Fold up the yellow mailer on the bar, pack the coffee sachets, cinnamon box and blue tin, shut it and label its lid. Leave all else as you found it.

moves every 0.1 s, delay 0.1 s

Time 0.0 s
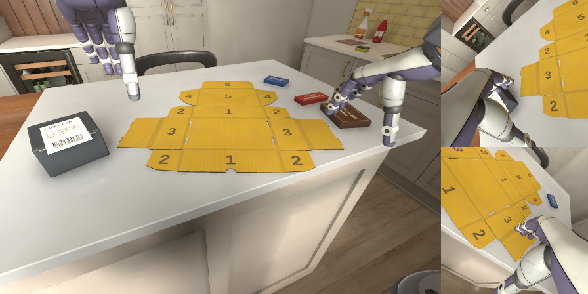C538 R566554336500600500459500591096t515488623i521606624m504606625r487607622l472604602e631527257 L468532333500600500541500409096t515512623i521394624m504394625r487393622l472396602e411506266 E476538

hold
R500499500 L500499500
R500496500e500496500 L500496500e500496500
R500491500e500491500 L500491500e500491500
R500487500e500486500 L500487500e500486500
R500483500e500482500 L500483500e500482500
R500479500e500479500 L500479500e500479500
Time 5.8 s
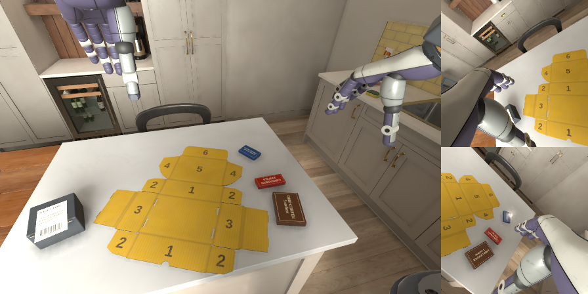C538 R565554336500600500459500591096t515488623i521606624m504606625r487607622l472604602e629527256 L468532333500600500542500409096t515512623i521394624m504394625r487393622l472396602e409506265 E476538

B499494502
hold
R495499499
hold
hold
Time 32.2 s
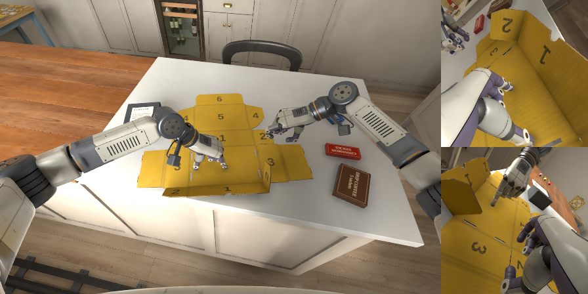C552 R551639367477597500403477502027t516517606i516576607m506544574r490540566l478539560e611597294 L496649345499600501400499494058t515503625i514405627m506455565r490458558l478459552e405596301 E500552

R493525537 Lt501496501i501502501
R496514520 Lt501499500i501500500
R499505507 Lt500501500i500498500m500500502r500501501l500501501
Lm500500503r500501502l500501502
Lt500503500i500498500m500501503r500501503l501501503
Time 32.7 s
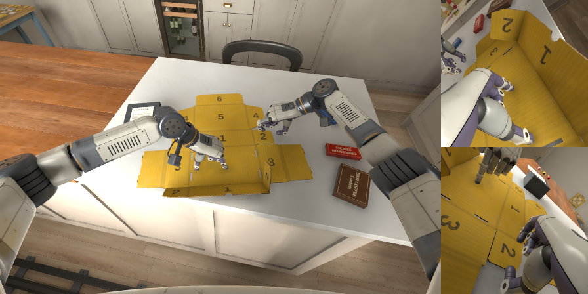C552 R548647381477597500403477502027t516517606i516576607m506544574r490540566l478539560e596596305 L496649345498600501400498495056t515500626i515405627m506455564r490457557l478458551e405596301 E500552

Lm500501503
Lt501501500i501500500r500500502
R501503503 Lt500498500i501504501m500499500r499500500
R501504504 Li501503501m500499498r500500499l500500499
R501503504 Lt501500500i501502501
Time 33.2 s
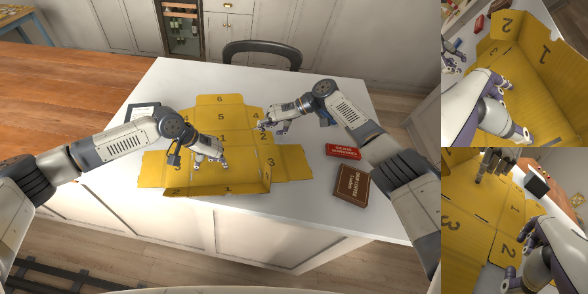C552 R548647381478597501403478503027t516517606i516576607m506544574r490540566l478539560e596596305 L495649345499600501400499495057t515501626i514403626m506456567r490458560l479459554e405596301 E500552

R501502504 Li501501500
Lt501501500i501500500m500501501l500500501
Li501500500m500501502r500500501
Lt500499500i501501500
R499504502 Lt500498500m500499500
R498512502 Lr499500499l500500499
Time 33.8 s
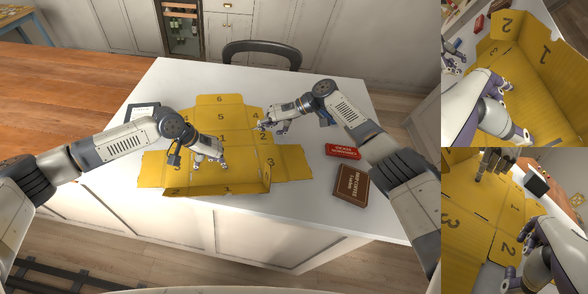C552 R548648381478597501403478503027t516517606i516576607m506544574r490540566l478539560e595596306 L495649345499600501400499495058t515503626i514404626m506456567r490458560l478460554e405596301 E500552

R498517502 Lt500498500i501500500m500500499
R499515502 Lt501500500i501499500
R498510502 Li501498500m500501501r500500501l501500501
R494505502 Lt500502500i500497499m500500502r500500502
R491503502 Lm500500503r500501503l501501502
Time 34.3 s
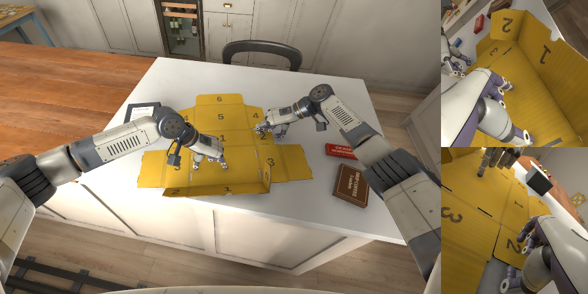C552 R547652381478597501403478503027t516518606i516576607m506544574r490540566l478539560e593598306 L495649345499600501400499495058t515502625i514404626m507456567r490459559l478460554e405596301 E500552

R492498502 Li501498500l500501502
R494490502 Lt500502500m500500502r500500502l500501502
R492482502 Li501498500m500500502r500500502
R489477502e508492501 Ll501500501
R484476501t500503499 Lm500500502l501500501
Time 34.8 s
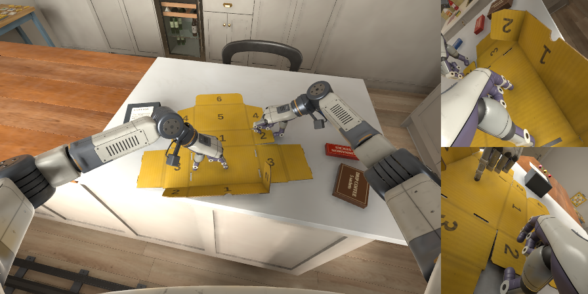C552 R545649381478598501402478503029t516515607i516576607m506544574r490540566l478539560e594597306 L495649345500600501400500495060t515504625i514403626m506456570r490459563l478461557e404596301 E500552

R478477501 Lt500499500i501499500m500500501
R472481501t500504499 Lt500495501i501503501m500500498r500500498l500499499
R467487500 Li501504501m500500497r500500497l500500498
R464495500t499503499 Li501503501m500500497l501500498
R464504501 Lt501497501m500500497r500500497l501499498
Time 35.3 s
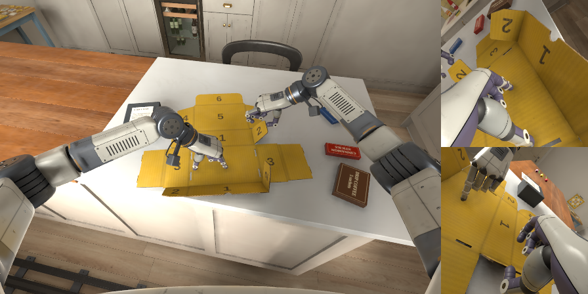C552 R535636381478598501402478503026t516518606i516576607m506544574r490540566l478539560e595594308 L495649346499600501400499494059t514504625i513403626m506456570r490459562l478460556e404596301 E500552

R465513501 Lm500500497r500499498l501499498
R469521501 Lt501496501i502504501m500500497r500499498l500499498
R471527501t500496501 L499513501t501494501i502507502r500499498l500499498
R474526501t500497501 Lt500492501i501509502m500499498r500499498
R480527501 Lt500492501m500499498r500499498l500499498
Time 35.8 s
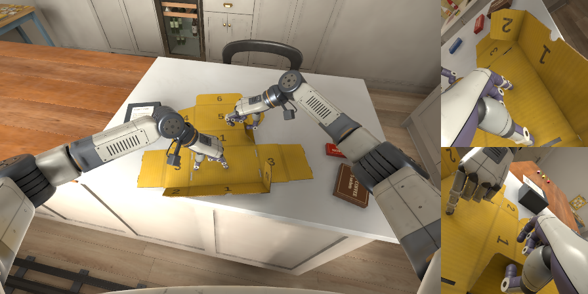C552 R519641379478598501402478503025t516519606i516576607m506544574r490540566l478539560e587597309 L495649345499600501400499495058t515502626i514402626m507456566r490458559l479459553e405596301 E500552

R487525501 Lt500492501m500499498r500499498
R493519502t500499500 Lt500494501i501506501
R499507502 Lt500496501i501505501
R506491503e509494500 Lt500497501i501503501
R513479503e516490500
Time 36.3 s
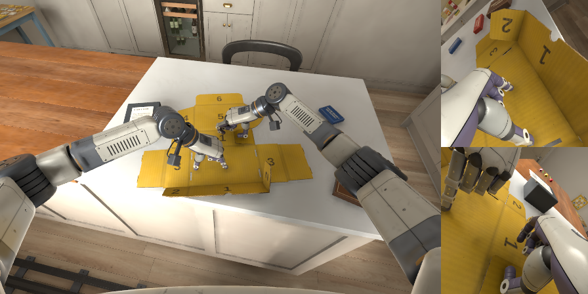C552 R512650379478597501403478503027t516517606i516576607m506544574r490540566l478539560e581600310 L496649345499600501400499494058t514502626i514405626m507455563r490457556l478458551e405596301 E500552

R520473505e519488500 Lt500495501i501504501
R526476504 Lt500493501i501508502
R531480504t500501500 Lt500493501
R534485504 Lt501493501
R535491504
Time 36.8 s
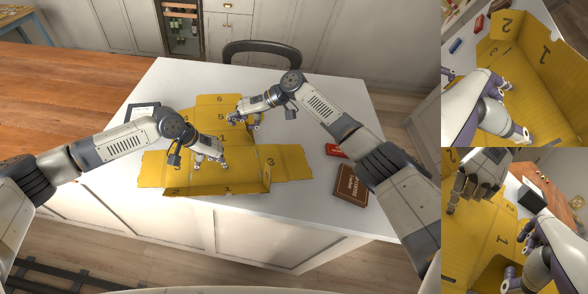C552 R523638380478597501403478503027t516517607i516576607m506544574r490540566l478539560e590596309 L496649345499600501400499494057t514501626i514404626m507455563r490457556l478458551e405596301 E500552

R529494511501500500500
R514497529505500500500 Lt500495501i501506501
R495502541508500501500 Li501505501
R478512540511500501500 Lt500496501i501504501
R472524528511500500500 Lt501495501i502504501
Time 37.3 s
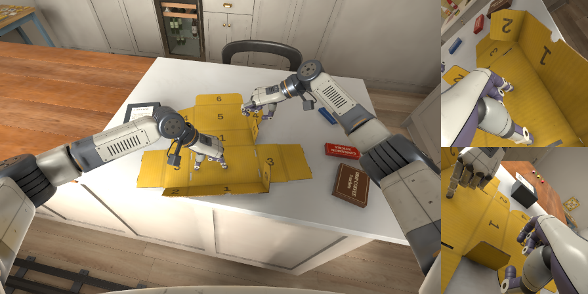C552 R532635389476597507403476501027t516518607i516576607m506544574r490540566l478539560e588591312 L495649345499600501400499494056t514501626i514406627m507455563r490457556l478458551e404596301 E500552

R475536512508500499500 Lt500493501i501506501
R484538499
R493526491e505513491
R499506489
R502489489
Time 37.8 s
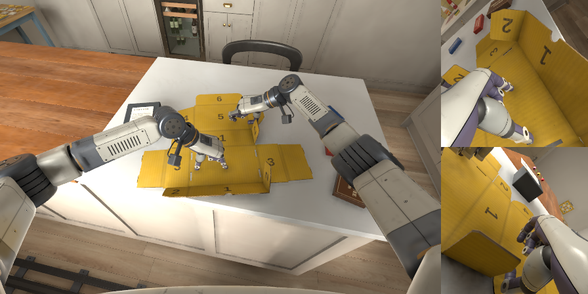C552 R523648393477596517403477499027t516518607i516576607m506544574r490540566l478539560e578596313 L496649345499600501400499495055t515500626i514406627m507455563r490457556l478458551e405596301 E500552

R501478488 Lt500495501i501505501
R501474484
R501475477502500501500t502499500
R502478470508500501500 Lt500494500i501506501
R502484463514500501500t505499500
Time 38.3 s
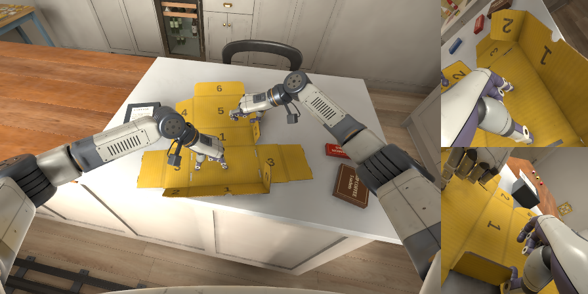C552 R524638385477595519403477498026t512518606i516576607m506544574r490540566l478539560e592597307 L496649345499600501400499495055t515500626i514406627m507455563r490457556l478458551e405596301 E500552

R502491458517501501500t507499500
R502500456516501502500e541510458 Lt500495501i501504501
R502510457515500502500t508499500 Lt500498501i501501501
R502513468511500501500 Lt501500500i501499500
R500507494502500501500t507499500 Lt501502500m500501502r500500502l500501501
